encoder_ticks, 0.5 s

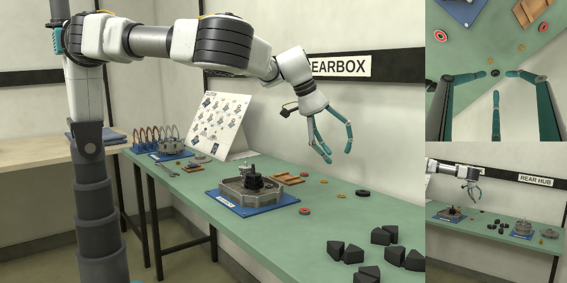R joints 78 67 -92 111 57 -70 36, 633 -404 132, 39 -14 -91, 90 28 34, 53, tips 0 -34 199, 28 16 199, -29 17 199. Torso joints 396. Base. Camera -118 -1145 416, 43 88 -22, 89 -45 -6
2941,2806,1002,3307,2694,1250,2463,53,0,-34,199,28,16,199,-29,17,199,396,0,0,2048

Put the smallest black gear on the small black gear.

2873,2749,993,3151,2648,1365,2503,54,0,-34,199,28,16,199,-29,17,199,396,0,0,2048
